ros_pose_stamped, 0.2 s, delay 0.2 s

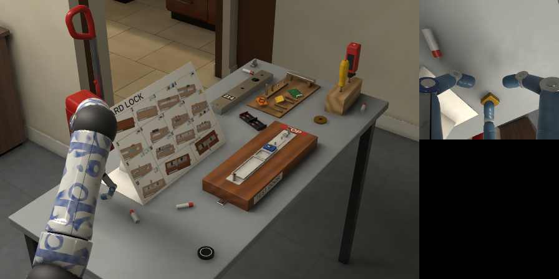R 471 352 56, -1 1 -100, -41 91 1, 48, tips 0 -32 132, 27 16 133, -28 16 133. Base. Camera -383 -694 1151, 67 49 -56, 59 -80 0
pose: {position: {x: 0.4710, y: 0.3518, z: 0.0561}, orientation: {x: 0.211, y: -0.978, z: -0.004, w: 0.003}}
gripper: {position: 0.0481}
thumb: {thumb_x: 0.0000, thumb_y: -0.0325, thumb_z: 0.1322}
index: {index_x: 0.0273, index_y: 0.0157, index_z: 0.1325}
middle: {middle_x: -0.0279, middle_y: 0.0160, middle_z: 0.1327}
base: {forward: 0.0000, left: 0.0000, turn_left: 0.000}

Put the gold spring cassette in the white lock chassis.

pose: {position: {x: 0.5111, y: 0.4078, z: 0.0355}, orientation: {x: 0.091, y: -0.996, z: 0.001, w: -0.003}}
gripper: {position: 0.0478}
index: {index_x: 0.0269, index_y: 0.0157, index_z: 0.1325}
middle: {middle_x: -0.0281, middle_y: 0.0160, middle_z: 0.1326}
base: {forward: 0.0001, left: 0.0001, turn_left: 0.000}
